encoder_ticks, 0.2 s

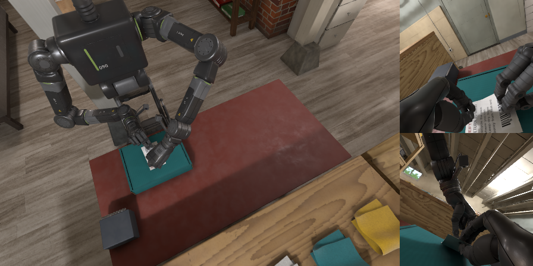R joints 5 22 -65 113 -81 -59 95, 383 -2 103, 83 19 -52, 53 -3 85, 0, tips 15 41 123, 24 52 124, 7 53 125, -10 43 56, -22 42 51. L joints 98 25 -129 89 -21 17 120, 462 0 98, -11 -22 -97, -36 92 -17, 0, tips 16 -41 124, 24 -50 125, 6 -50 125, -10 -41 60, -21 -40 55. Torso joints 338. Base. Camera 853 83 932, -45 16 -88, 42 91 -5
2102,2295,1312,3334,1130,1374,3126,0,15,41,123,24,52,124,7,53,125,-10,43,56,-22,42,51,3159,2329,579,3066,1808,2237,3417,0,16,-41,124,24,-50,125,6,-50,125,-10,-41,60,-21,-40,55,338,0,0,2048

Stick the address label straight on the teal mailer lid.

2102,2295,1312,3334,1131,1374,3125,0,16,51,120,22,46,122,6,47,122,-11,44,55,-22,42,51,3160,2330,579,3067,1808,2237,3417,0,16,-44,122,23,-48,124,6,-48,125,-10,-41,61,-21,-40,55,338,0,0,2048
